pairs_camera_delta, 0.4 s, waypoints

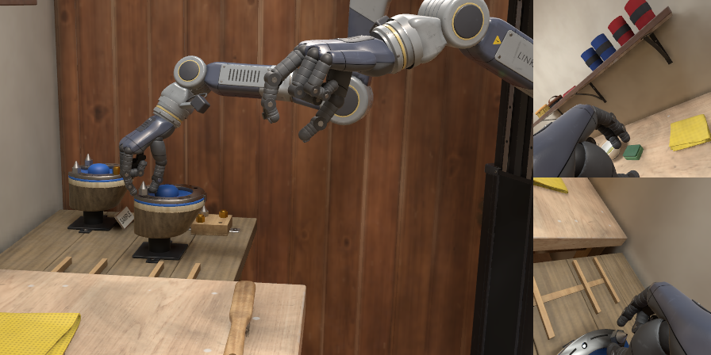R -238 20 1452, -1 97 24, -89 9 -44, 12, tips 15 27 124, 16 66 125, 6 44 74, -10 40 65, -22 39 60. L 28 -68 907, -50 86 7, 81 44 40, 36, tips 15 -21 125, 24 -72 125, 6 -72 125, -10 -40 66, -21 -39 59. Base. Camera 501, 2 -97 -23

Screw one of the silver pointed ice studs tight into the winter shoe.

R: position x=-1 y=-1 z=+2 rotation rx=+0.6 ry=-46.4 rz=-10.9 grip=-1 thumb thumb_x=+0 thumb_y=+0 thumb_z=+0 index index_x=+0 index_y=-1 index_z=+0 middle middle_x=+0 middle_y=+0 middle_z=+0 ring ring_x=+0 ring_y=+0 ring_z=+1 little little_x=+0 little_y=+0 little_z=+0 | L: position x=+0 y=+0 z=+0 grip=-1 thumb thumb_x=+0 thumb_y=+0 thumb_z=+0 index index_x=+0 index_y=+0 index_z=+0 middle middle_x=+0 middle_y=+0 middle_z=+0 ring ring_x=+0 ring_y=+0 ring_z=-1 little little_x=+0 little_y=+0 little_z=+0 | base forward=+0 left=+0 turn_left=+0.0
